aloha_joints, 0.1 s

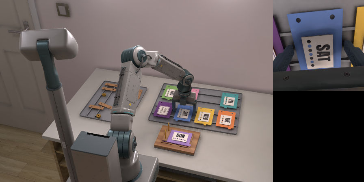R joints -9 52 -38 95 41 48 133, 583 -158 24, 0 1 -100, 0 -100 -1, 99. Torso joints 499. Base. Camera -898 -452 1285, 75 28 -59, 31 -95 -6
[-0.157, 0.900, -0.662, 1.667, 0.715, 0.837, 2.324, 0.90, 0.499, 0.000, 0.000, 0.000]

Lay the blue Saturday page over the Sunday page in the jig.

[-0.156, 0.900, -0.660, 1.666, 0.713, 0.837, 2.317, 0.87, 0.499, 0.000, 0.000, 0.000]
